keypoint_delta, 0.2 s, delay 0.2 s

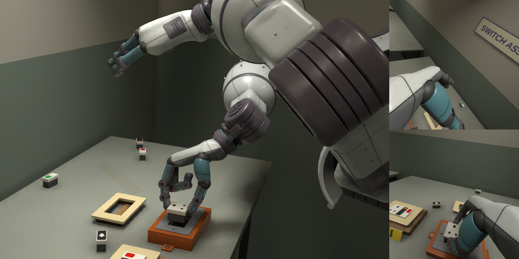R -1 492 1039, -13 92 -36, -95 -1 32, 22, tips 21 29 153, 22 88 154, 9 55 79. L -105 156 1086, -38 55 74, 77 -26 59, 119, tips 21 14 152, 30 -130 154, 6 -130 154. Base. Camera 1420, 2 28 96, 100 -7 0

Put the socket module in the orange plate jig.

R501513501487500504515500495t504528492i504472492m500501500 L500500500
